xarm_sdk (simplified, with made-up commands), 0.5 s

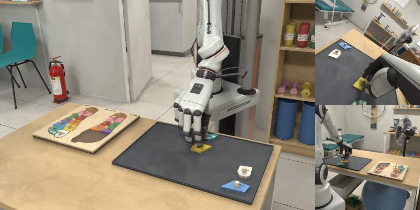R 489 404 52, 1 1 -100, 95 31 1, 16, tips 21 48 177, 34 85 178, 9 85 178, -14 57 93, -30 56 84. Camera 1140 1082 588, -53 -74 -40, -80 60 -4
arm.set_servo_cartesian([488.6, 403.9, 52.1, 179.5, -0.3, 108.2])
arm.set_gripper_position(98)
arm.move_thumb(20.9, 47.9, 176.5)
arm.move_index(33.9, 84.9, 178.1)
arm.move_middle(8.7, 84.9, 177.5)
arm.move_ring(-14.2, 57.4, 93.3)
arm.move_little(-30.1, 55.7, 84.2)

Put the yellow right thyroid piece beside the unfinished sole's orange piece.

arm.set_servo_cartesian([488.5, 403.9, 37.7, 179.6, -0.2, 108.3])
arm.set_gripper_position(0)
arm.move_thumb(21.0, 55.7, 176.6)
arm.move_index(34.0, 73.5, 178.3)
arm.move_middle(8.7, 77.0, 177.6)
arm.move_ring(-14.3, 57.5, 92.5)
arm.move_little(-30.0, 55.8, 84.1)
